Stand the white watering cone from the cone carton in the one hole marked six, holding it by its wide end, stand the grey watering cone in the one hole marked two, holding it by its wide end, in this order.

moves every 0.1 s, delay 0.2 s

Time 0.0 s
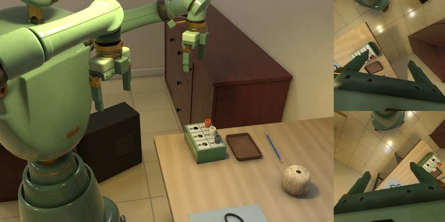C533 R467611435500600500549500587110e420563380 L526624516500600499549501587110e500592581

hold
L501501498500498498500
L503503494500494496500
R499499500 L505506486499491494500
L508510477499490492460
L512514470499488491460
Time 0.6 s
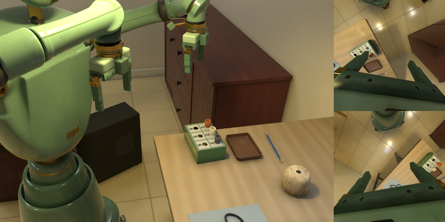C533 R467611435500600500549500587110e420563380 L527625513505600499542499591110e501592579

L514517464499487490460
L515518462499486489466
L515518461498485488500
L516519461498485488500
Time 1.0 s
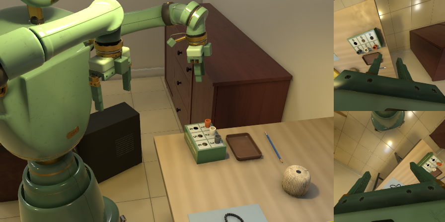C533 R467611435500600500549500587110e420563380 L533632499518598500524495597036e507594568

L515521462498485488500
L514523464498485488500
L513526467498485488500
L511528474499486489500
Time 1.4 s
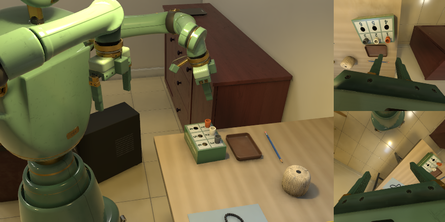C533 R467611435500600500549500587110e420563380 L539642483534594504501495600036e511598552

L508529482499488490500
L505524490498490491500e500516485
L503516496498491492500e500512491
L501508499499494495500
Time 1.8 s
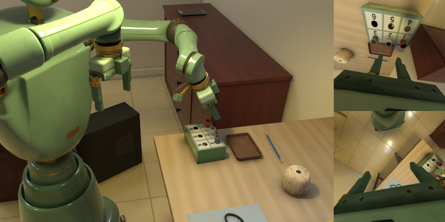C533 R467611435500600500549500587110e420563380 L543653474545589510482498598036e512604541

L500503500500497498500
hold
hold
hold
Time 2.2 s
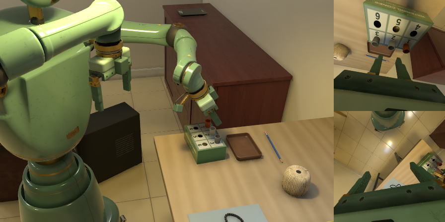C533 R467611435500600500549500587110e420563380 L543656474548587512476500597036e512605540

hold
L499499501
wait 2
L499500500
L499506500
L499513499
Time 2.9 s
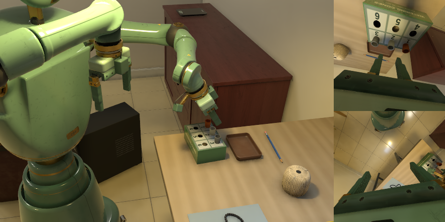C533 R467611435500600500549500587110e420563380 L543655474548587512476500597036e512605540

L499519499
L499521500
L499518500
L499514500
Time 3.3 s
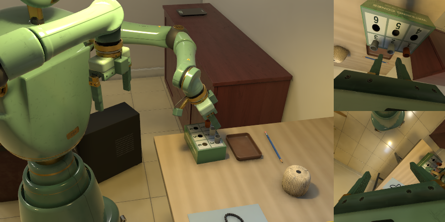C533 R467611435500600500549500587110e420563380 L543662474548587512476500597036e512609539

L499508500
L500504500
hold
hold
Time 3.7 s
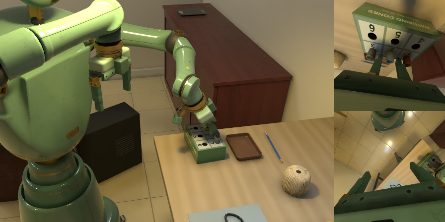C533 R467611435500600500549500587110e420563380 L543667474548587512476500597036e512612539

L499499501500500499464
hold
hold
hold
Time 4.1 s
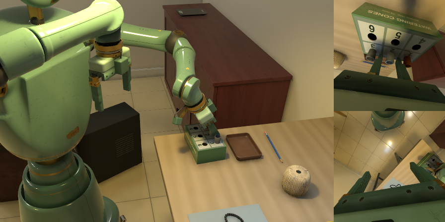C533 R467611435500600500549500587110e420563380 L543667474549587512476500597020e512612539

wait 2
L500494500
L500487500
L499478500
L499473500
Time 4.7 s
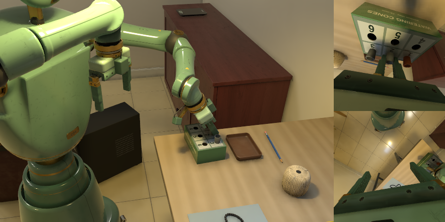C533 R467611435500600500549500587110e420563380 L543665474549586512476500597019e512610539

L500471500
L499473499
L496480493
L492488485
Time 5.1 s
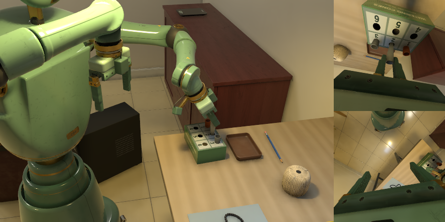C533 R467611435500600500549500587110e420563380 L543654474549586512476500597019e512604540

L488495476500500500500
L484500471
L485503474
L489504481
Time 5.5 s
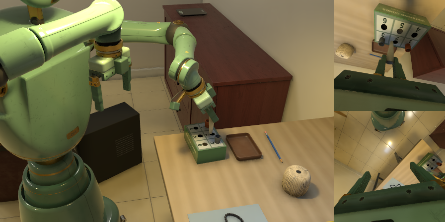C533 R467611435500600500549500587110e420563380 L539651466549587512476500597019e512601530

L494502490
hold
hold
hold
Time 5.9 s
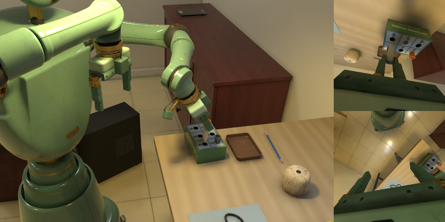C533 R467611435500600500549500587110e420563380 L535652460549587512476500597019e511601525

L500505501
L500512502
L500521502
L500527501
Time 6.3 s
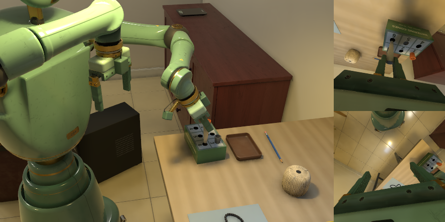C533 R467611435500600500549500587110e420563380 L535654460548587512476500597019e511603526

L499526500
L499521500
L499515500
L499509501
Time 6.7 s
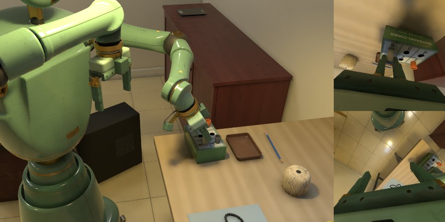C533 R467611435500600500549500587110e420563380 L535666460548587512476500597019e511609525

L499505501
hold
hold
hold
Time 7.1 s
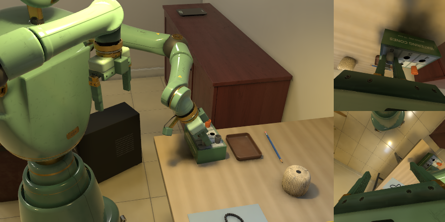C533 R467611435500600500549500587110e420563380 L535667460549586512476500597019e510611525

L500500500500500500500
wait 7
L500500500500500500517
hold
hold
hold
L499497500
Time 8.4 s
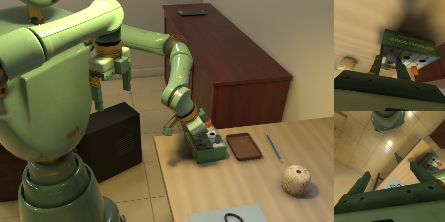C533 R467611435500600500549500587110e420563380 L536668460549586512476500597036e510611525

L499494500
L499489501
L500484501
L501481501
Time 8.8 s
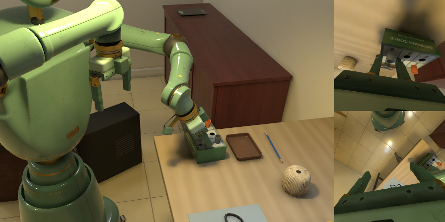C533 R467611435500600500549500587110e420563380 L535664460549586512476500597036e511609525

L506484502
L511490504
L517495506
L521499507
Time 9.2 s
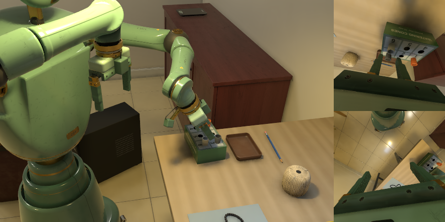C533 R467611435500600500549500587110e420563380 L538659461549586512476500597036e511606527

L519502506
L513503505500500500500
L507501503
L502500501500500500500
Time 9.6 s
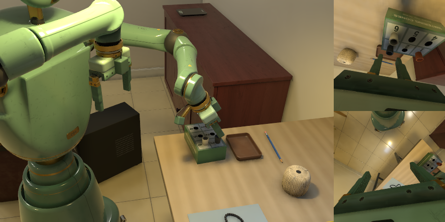C533 R467611435500600500549500587110e420563380 L546660463549587512476500597036e511607528

hold
hold
L499503499
L499508498
L500512498
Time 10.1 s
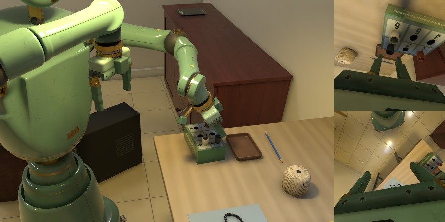C533 R467611435500600500549500587110e420563380 L546660463549587512476500597036e511608528

L500513499
L499512500
L499509500
L499505501
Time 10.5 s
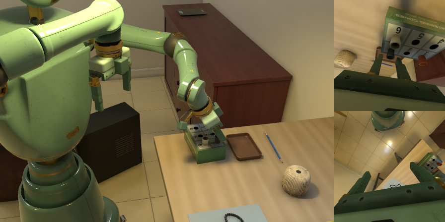C533 R467611435500600500549500587110e420563380 L546665462548587512476500597036e511611527

L500502501
L500501500
hold
hold
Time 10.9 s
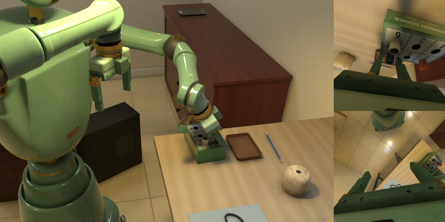C533 R467611435500600500549500587110e420563380 L546667463549587512476500597036e511612527

L499499501500500500464
hold
L500499500
hold
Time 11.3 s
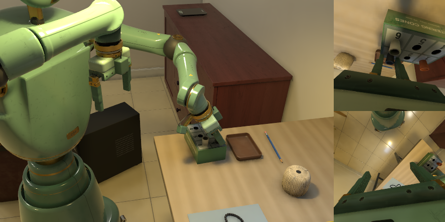C533 R467611435500600500549500587110e420563380 L546667463548587512476500597020e511612527

hold
hold
L499494500
L499487500
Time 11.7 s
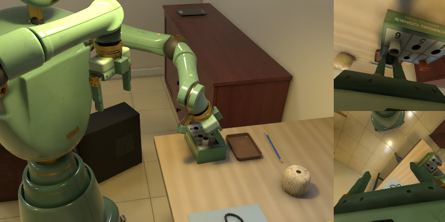C533 R467611435500600500549500587110e420563380 L546667462548587512476500597019e511612527

L500479501
L500473500
L499470500
L499473501
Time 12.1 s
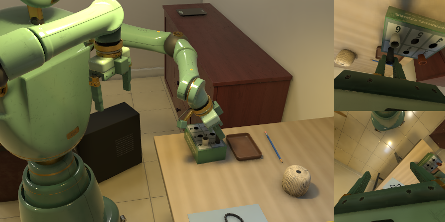C533 R467611435500600500549500587110e420563380 L546659462549587512476500597019e511608528

L498480506
L497488512
L495495519
L494500523
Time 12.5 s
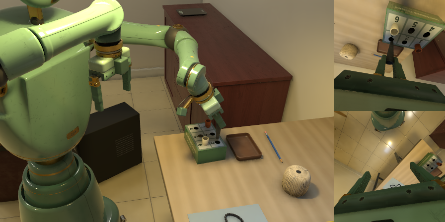C533 R467611435500600500549500587110e420563380 L546651465549587512476500597019e512602531

L494503521
L495505515
L497503508
hold
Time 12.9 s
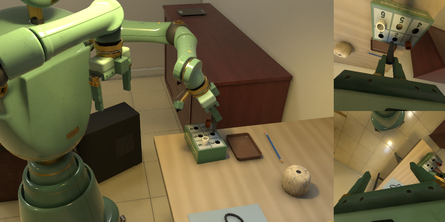C533 R467611435500600500549500587110e420563380 L543652473549587512476500597019e512602539

hold
hold
L500505500
L499511500
L499520500
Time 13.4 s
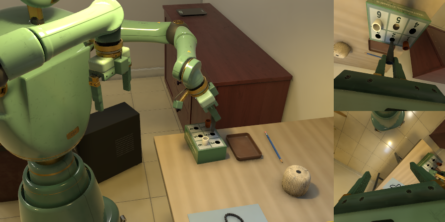C533 R467611435500600500549500587110e420563380 L543652474548587512476500597019e512603539

L499526500
L499526500
L499520500
L500514501
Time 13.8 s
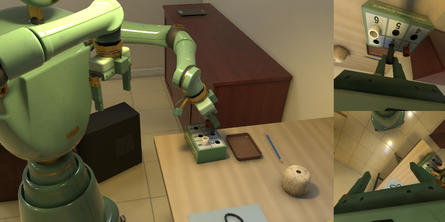C533 R467611435500600500549500587110e420563380 L543662474548587512476500597019e512609539

L499509501
L499505500
hold
hold
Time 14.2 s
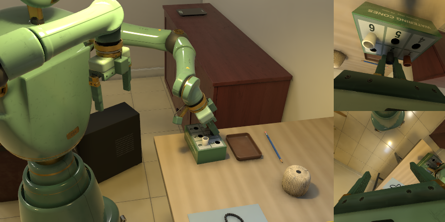C533 R467611435500600500549500587110e420563380 L543667474549587512476500597019e512611539

L500499500500500500517
hold
hold
hold
